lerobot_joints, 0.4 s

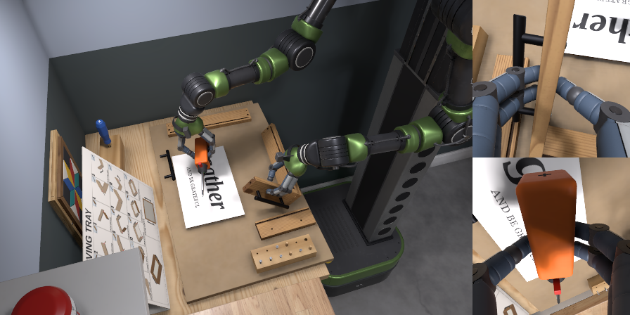R joints -18 28 70 -8 -73 -145, 634 -25 993, -21 20 -96, -94 22 25, 35, tips 0 -25 145, 12 27 146, -12 27 146. L joints -3 -23 116 41 -58 68, 462 154 974, 65 7 -76, 5 -100 -5, 9, tips 0 10 144, 12 -15 145, -12 -17 146. Torso joints 784. Base. Camera 734 798 1951, -16 -62 -77, -96 28 -3
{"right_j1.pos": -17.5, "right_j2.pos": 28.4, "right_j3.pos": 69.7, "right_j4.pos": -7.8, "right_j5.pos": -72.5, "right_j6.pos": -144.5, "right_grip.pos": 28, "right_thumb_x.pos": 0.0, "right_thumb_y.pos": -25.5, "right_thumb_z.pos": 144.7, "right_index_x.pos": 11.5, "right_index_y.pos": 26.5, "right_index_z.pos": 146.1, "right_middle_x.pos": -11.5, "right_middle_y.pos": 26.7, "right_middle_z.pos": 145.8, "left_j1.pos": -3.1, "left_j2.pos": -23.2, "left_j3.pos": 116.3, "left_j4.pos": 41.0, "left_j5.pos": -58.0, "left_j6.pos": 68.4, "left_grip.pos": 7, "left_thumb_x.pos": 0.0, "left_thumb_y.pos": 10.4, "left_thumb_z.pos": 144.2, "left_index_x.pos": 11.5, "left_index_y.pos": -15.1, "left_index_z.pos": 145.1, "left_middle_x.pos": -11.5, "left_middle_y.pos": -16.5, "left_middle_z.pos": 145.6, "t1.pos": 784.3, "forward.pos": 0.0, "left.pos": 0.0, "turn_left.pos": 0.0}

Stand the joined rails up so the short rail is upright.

{"right_j1.pos": -17.5, "right_j2.pos": 28.4, "right_j3.pos": 69.8, "right_j4.pos": -7.8, "right_j5.pos": -72.6, "right_j6.pos": -144.6, "right_grip.pos": 16, "right_thumb_x.pos": 0.0, "right_thumb_y.pos": 11.2, "right_thumb_z.pos": 126.8, "right_index_x.pos": 11.5, "right_index_y.pos": -4.7, "right_index_z.pos": 133.2, "right_middle_x.pos": -11.5, "right_middle_y.pos": -4.6, "right_middle_z.pos": 132.7, "left_j1.pos": -5.0, "left_j2.pos": -32.5, "left_j3.pos": 116.7, "left_j4.pos": 52.7, "left_j5.pos": -40.3, "left_j6.pos": 48.6, "left_grip.pos": 0, "left_thumb_x.pos": 0.0, "left_thumb_y.pos": -16.7, "left_thumb_z.pos": 129.5, "left_index_x.pos": 11.5, "left_index_y.pos": 15.4, "left_index_z.pos": 127.3, "left_middle_x.pos": -11.5, "left_middle_y.pos": 14.4, "left_middle_z.pos": 128.1, "t1.pos": 784.5, "forward.pos": -0.1, "left.pos": -0.1, "turn_left.pos": 0.0}
